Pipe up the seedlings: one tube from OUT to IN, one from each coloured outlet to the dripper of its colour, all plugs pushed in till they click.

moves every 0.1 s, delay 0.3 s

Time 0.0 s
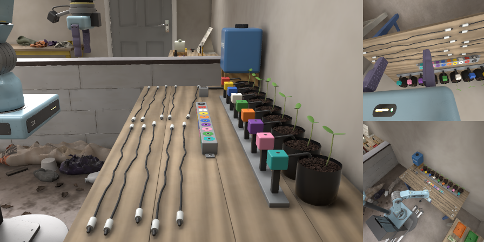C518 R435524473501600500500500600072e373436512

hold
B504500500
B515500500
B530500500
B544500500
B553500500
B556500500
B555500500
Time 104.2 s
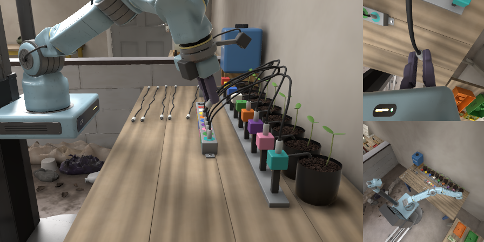C518 R522538409537591519547500412011e461489468

R511502554505508487500
R506505555505508488500
R504507556504508488500
R503507555503508489500e496480547
R503507554503508489500e495484545
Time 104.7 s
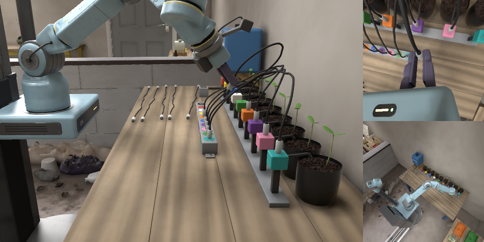C518 R532537436561577521533500405011e463475494

R503507554503509489500e492486543
R503507555502509490500e491488543
R503507554501509490500e491491543
R505511553501510490500e495497543
R507516549501510490500e499505542
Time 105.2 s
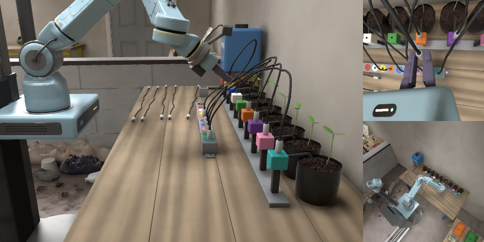C518 R533541466578561513517500401011e460466518

R509520539500508492500e505514536
R509521527500506494500
R506515515500503497500
R502506505500501499500
hold
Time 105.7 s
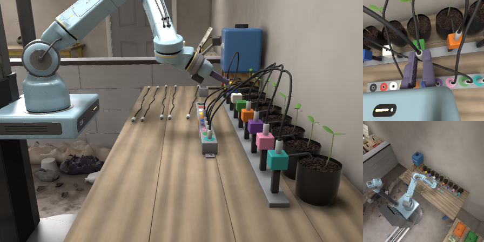C518 R536550489588548501501500400011e460470538

hold
hold
hold
hold
hold
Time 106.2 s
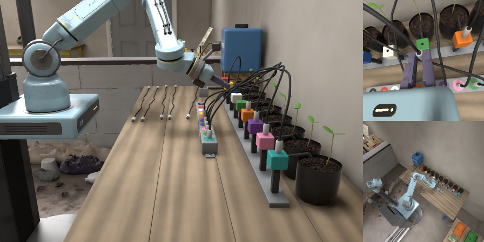C518 R537551490588547500500500400011e461471539

R513500500
R525502500
R527507500
R521509500
R512510500
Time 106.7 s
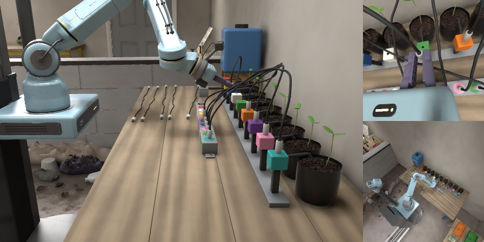C518 R542552491588547500500500400011e462473539

R504508500
R500507500
R500508500
R500509500
R500510499
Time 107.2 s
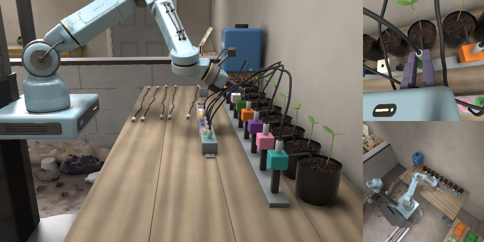C518 R548556491588547500500500400011e466479539

R500512499
R500514499
hold
hold
R500504499
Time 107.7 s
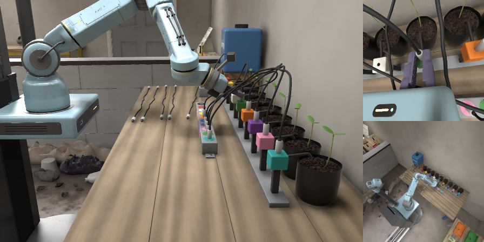C518 R548559491589545501500500400011e468481539

R500499499
R500498499
hold
hold
R500500500
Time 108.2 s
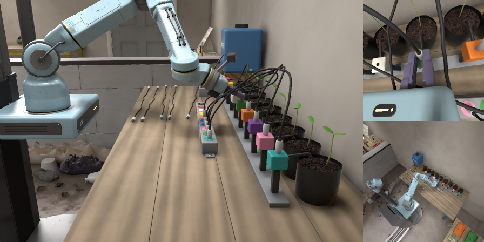C518 R548559491588547500500500400011e468481539

hold
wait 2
R500500500500500500514
R500500500500500500508
hold
hold
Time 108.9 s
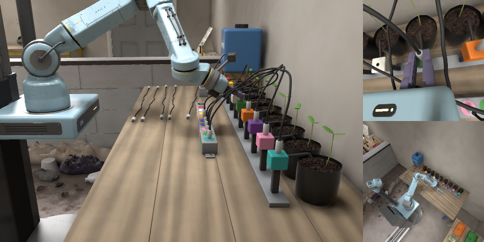C518 R548559491588547500500500400014e468481539

R495497500
R484488498500499501500
R475481498500495505500e484476497
R474482501499489511500e483474494
R476487505499485516500e483475490
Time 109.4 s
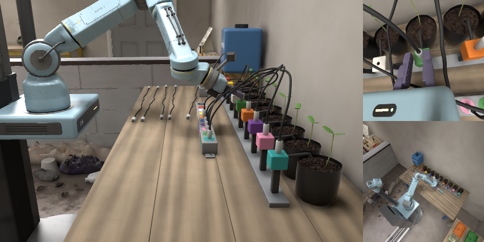C518 R545557490588548501501500400019e466478539

R475489508498483519500
R473491510496482520500
R473492512494481521500
R472493513493480521500
R472495516491480521500
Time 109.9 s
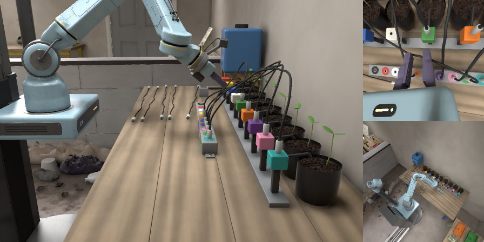C518 R531550493569570519527499404019e457465535

R473498518490481520500e494500521
R477502523488480519500
R482506526487480518500
R488510528485480517500
R493515528484480516500
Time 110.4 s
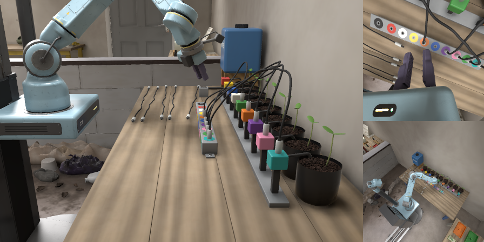C518 R517548502531593522560500420019e452463543

R496519528483480515500
R497521526482480513500
R496523522482480511500
R495526519481480510500
R494528515480481509500e495541545
